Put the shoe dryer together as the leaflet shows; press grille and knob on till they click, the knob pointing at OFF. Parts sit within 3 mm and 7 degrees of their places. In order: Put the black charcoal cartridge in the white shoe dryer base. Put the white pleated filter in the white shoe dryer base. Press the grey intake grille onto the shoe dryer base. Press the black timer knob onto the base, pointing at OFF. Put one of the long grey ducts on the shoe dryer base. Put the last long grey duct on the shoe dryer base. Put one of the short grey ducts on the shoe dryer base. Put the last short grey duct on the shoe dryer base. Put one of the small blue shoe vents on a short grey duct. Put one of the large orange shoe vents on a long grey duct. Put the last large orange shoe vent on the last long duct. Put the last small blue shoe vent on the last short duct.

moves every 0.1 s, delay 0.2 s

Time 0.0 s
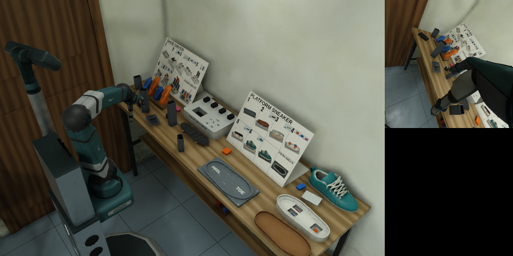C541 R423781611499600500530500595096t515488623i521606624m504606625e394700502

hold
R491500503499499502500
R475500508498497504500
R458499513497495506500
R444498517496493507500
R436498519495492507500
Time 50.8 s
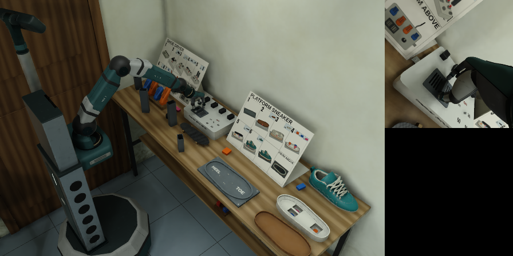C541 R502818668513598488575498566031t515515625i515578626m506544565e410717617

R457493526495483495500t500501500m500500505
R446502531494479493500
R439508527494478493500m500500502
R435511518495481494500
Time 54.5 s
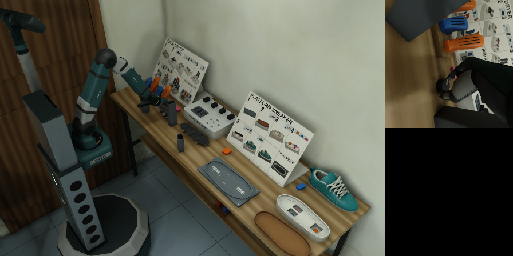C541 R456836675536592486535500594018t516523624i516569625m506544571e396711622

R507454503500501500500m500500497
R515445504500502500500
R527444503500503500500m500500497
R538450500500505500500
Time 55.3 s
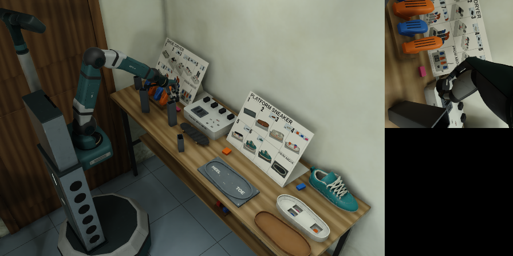C541 R474803675534592483543500590018t515523624i516569625m507544564e389705611

R557499466500511499500
R555505462500511499500
R553511459500511499500
R550516458500510499500
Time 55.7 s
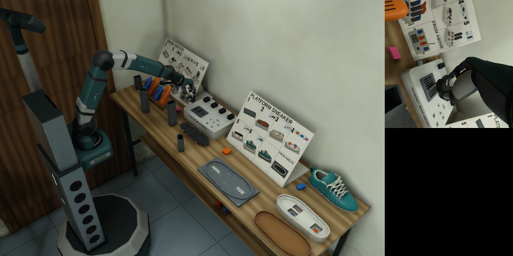C541 R497799663531592478557500582018t515523624i516569625m507545562e400710611

R544524460500509499500
R536531465500508499500
R523532476
R510528488
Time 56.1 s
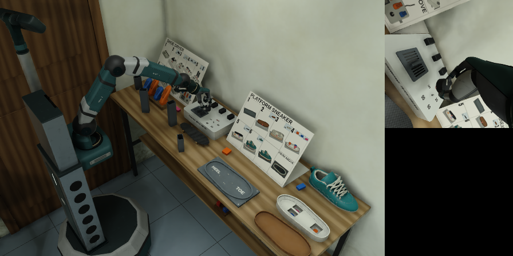C541 R517807647528593474568500574018t515523624i516569625m507545562e413717610

R502517496500500499500
hold
R500501499500500500500
hold
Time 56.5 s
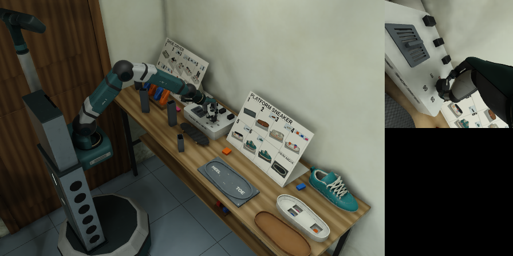C541 R521816643528592473570500572018t515523624i516569625m507545562e417721610

hold
R500501500500500499500
R500502500500499498500
R500503501
R500504501
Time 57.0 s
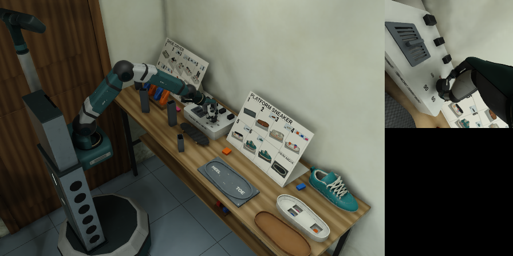C541 R521817643528592473570500572018t515523624i516569625m507545562e417721610

R500508500
R500511500
R500509500
Rt502515497
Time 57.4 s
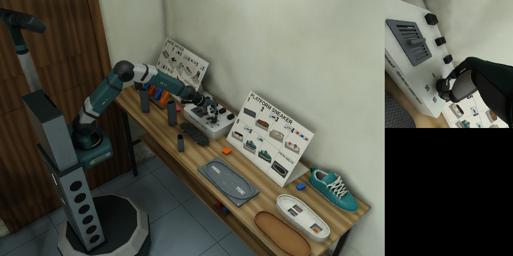C541 R521819643529592473569499572018t515523624i516569625m507545562e418722610

hold
hold
Rt502513497i501487497
R500500500501501501500t502510498i501491498
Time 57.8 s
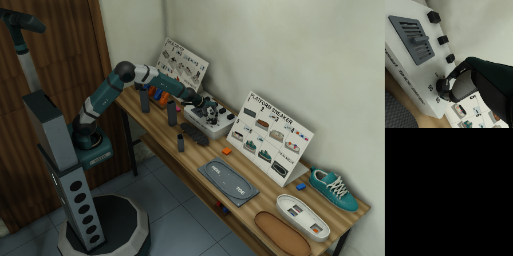C541 R521821643529592473569499572018t516523624i516569625m507545562e419722611

R501500499504507505500t501508499i500493499
R503500499509514509500t501506499i501494499
R504500498515522511500t500505499i501495499m500500501
R503499497518528512500t500504499i501495499m500500502
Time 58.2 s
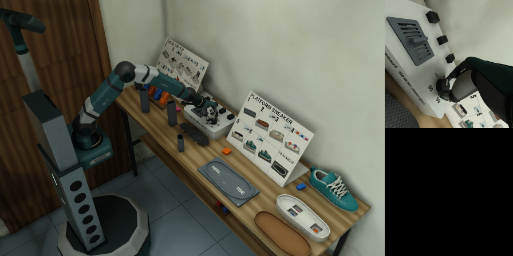C541 R521820643523594475574500568019t516523624i515570625m507545562e420723610

R502500496520530511500t500503499i500496499m500499503
R502500497519529508500m500499503
R501500497516523505500i500497500m500499503
R501500497511516503500i501497500m500500503
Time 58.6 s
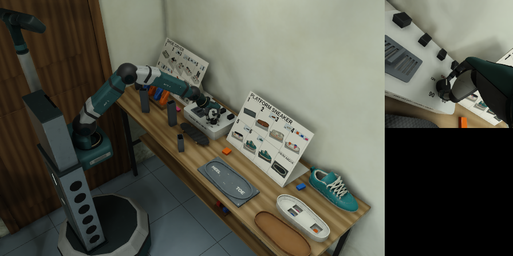C541 R521821643502600496594500534019t516523624i515570625m507544565e421724609

R500500498506509501500t500503500
Rt500502500m500500502
R500500500
hold
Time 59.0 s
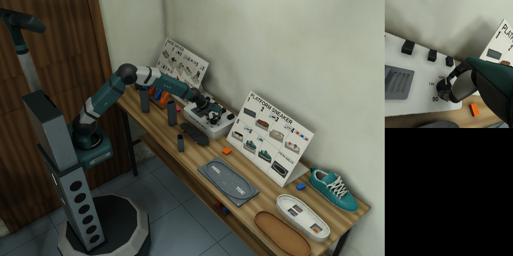C541 R521820642499599510599500514019t516523624i515570626m507544568e421724608

Rt500505499i500494499m500500501
Rt501517496i502483495
R500501500t502529491i504472490m500501498
R500505500t504535487i506466486m500500497
R500508500m500500497
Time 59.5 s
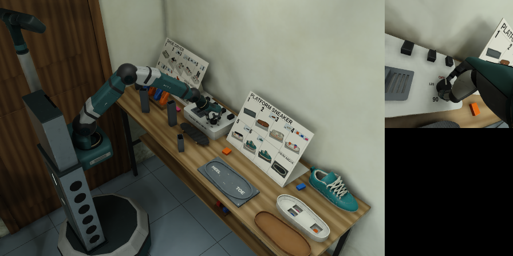C541 R522820642499599510599500515017t516524624i515569625m507543569e421724608

R500511500t503535487m500500497
R500513500m500500497
R500514500i506466486m500501498
R500514500
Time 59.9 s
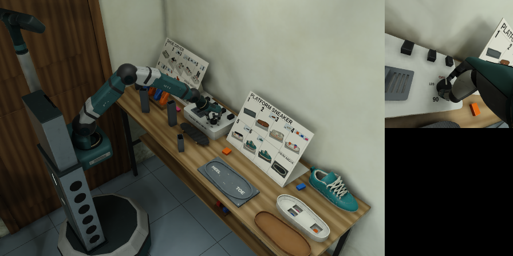C541 R522821642500599510599499515017t516524624i515568625m507544565e422724609

hold
hold
hold
R500508501
R500503501
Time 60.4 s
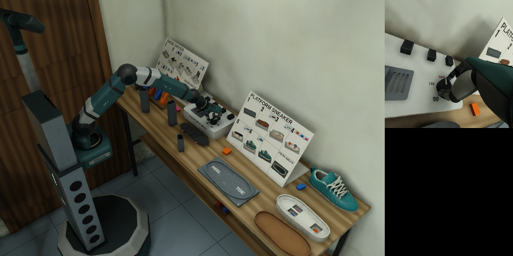C541 R522821642500599510599499514017t517524624i516568625m507545564e422724609

R500500501
R499498501
R500497501
R500497501
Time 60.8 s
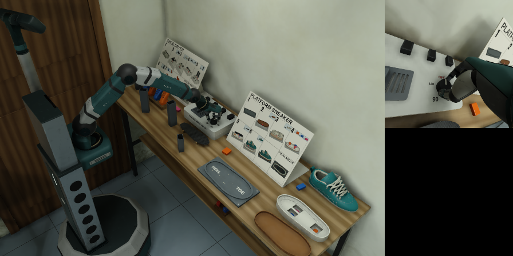C541 R522821642499599510599500514017t516524624i516568625m507545564e421724608

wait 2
R500499501t501518495i502482495m500500499
R499500501t500501500i500500501m500500501
Rt500498500i500502500m500500501
Rt500496500i500503500m500500501
R500501500t500490499i500509499m500499502
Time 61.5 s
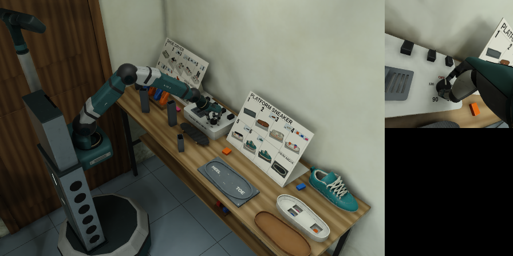C541 R522820642499599510599500515019t516523624i516570626m507545564e421724608

R500499500t500488499i500514499m500499505
R499488500t500492500i500509500m500499507
R496475501500499500500i500503500m500500506
R483467505499497500500t499500501m500500504
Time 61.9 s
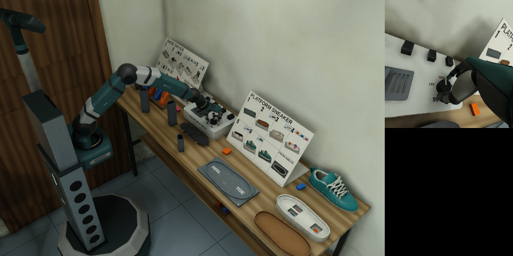C541 R521820643499599510599500515035t516513624i516581625m507543568e420723608

R468465509498494500500m500500503
R455466513497491499500
R448468515496489499500
R444471516496488500500
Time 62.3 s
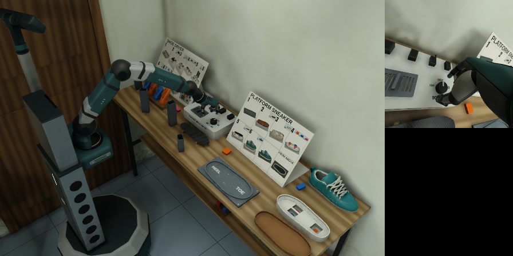C541 R513807645499600508598499520036t515511625i516582625m507543574e408713607

R443472517496488500500
R441473518497488500500
R441475518497487500500
R443478518497487500500
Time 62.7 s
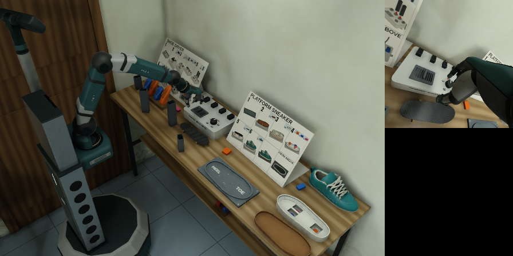C541 R490795650500600503593499536036t515512625i516582625m507543574e389703603

R448483517497488500500
R460494513498491500500
R473503509499494501500
R486505506499497501500
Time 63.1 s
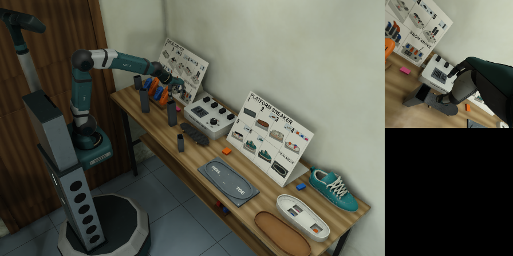C541 R468786656502600499586499552036t515512625i516582625m507543574e373699598

R494502504
hold
R499501501500500500500
R500501501
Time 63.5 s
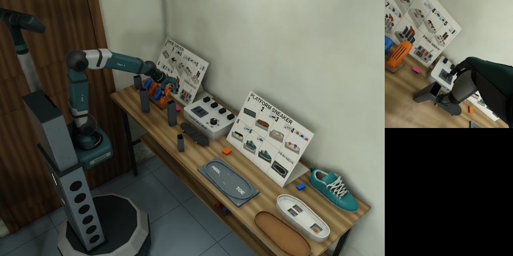C541 R463788658501600498583500555036t515512625i516582625m507543574e372699597

hold
hold
hold
R500511500
R501522500
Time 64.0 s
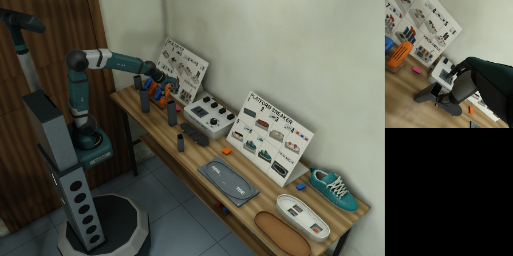C541 R463788658501600498583500555036t515512625i516582625m507543574e372699597

R501529500
R500529499
R500524499
R500517500
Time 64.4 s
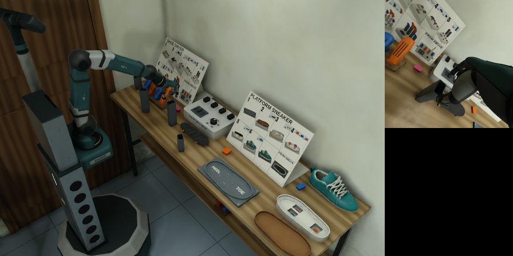C541 R463797658501600498583500555036t515512625i516582625m507543574e377700600

R500508500
hold
hold
hold
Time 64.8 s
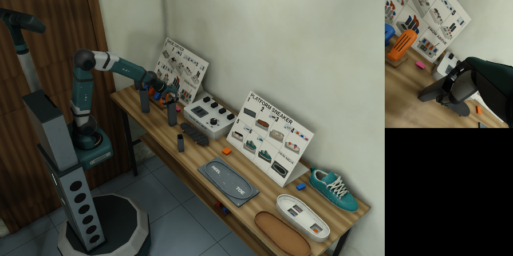C541 R463803658501600498583500555036t515512625i516582625m507543574e379701602

Rt500504500i499495500
hold
Ri500495500
Rt500504500i500495500
Rt500504500i500495500
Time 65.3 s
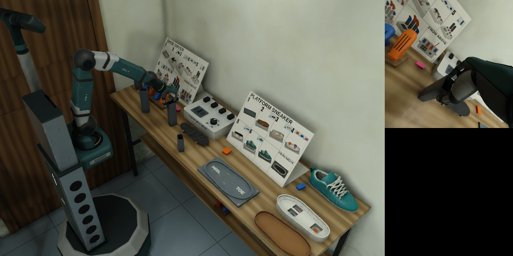C541 R463803658501600498583500555031t515515625i515578625m507543574e379701601

Rt500504500i500495500
Rt500501500i500499500
Rt500502499i500498499m500500498
R500501500499499499500t500504499i500496499
R500501501495492496500m500500497
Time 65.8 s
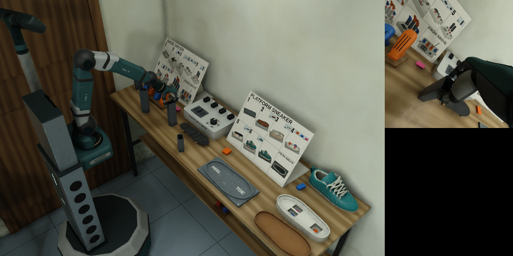C541 R463803658501600498583500555027t515517625i515574626m507543574e379701601

R499501502491484493500
R498501502490482492500
R498501501492484492500
R498501501495490495500
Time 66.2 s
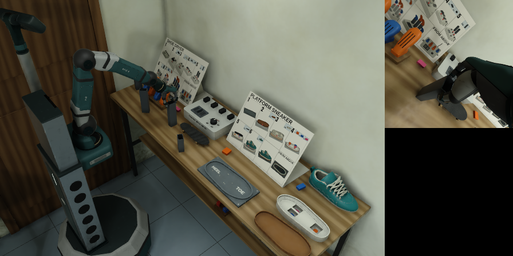C541 R463803658509599491574500567026t515518624i515574625m507543571e379701602

hold
hold
hold
Rt500508499i501492499m500500499
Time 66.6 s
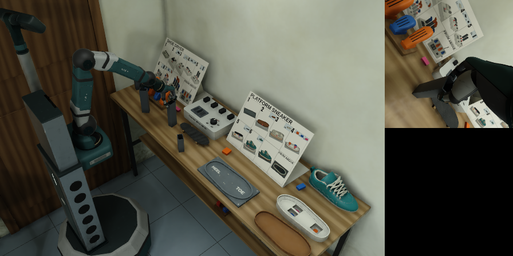C541 R463803658516598486566500575026t515518624i514574625m507543571e378700602

R501498500t501515498i502485498m500500498
R501487500t501521496i503480496m500500497
R504472500i503480495m500500497
R514459501500502500500t502521495i503479494m500500497
R527455503500503500500m500500497
R542460505500504500500m500500497
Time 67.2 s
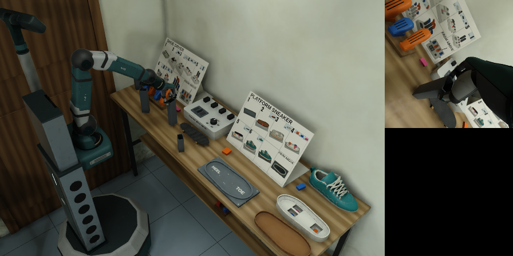C541 R464796658516598486566500575024t515519624i515572625m507543567e375700600

R551469505500505500500
R557478506500505500500i502480495m500501498
R560485505500504499500
R561490505500504499500
